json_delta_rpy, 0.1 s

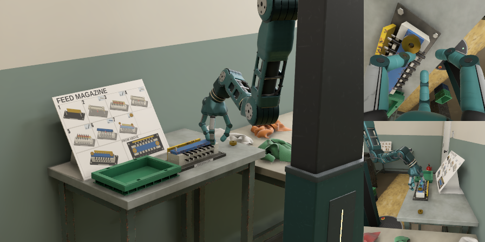R 475 -112 78, 0 0 -100, -99 -17 0, 43, tips 0 -27 151, 27 16 152, -27 15 152. Base. Camera -1050 1246 707, 76 -60 -27, -62 -78 0

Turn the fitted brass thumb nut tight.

{"arm": {"position": {"x": 5.8, "y": -2.8, "z": 0.0}, "grip": 0.31}, "base": {"forward": 0.1, "left": 0.0, "turn_left": 0.1}}
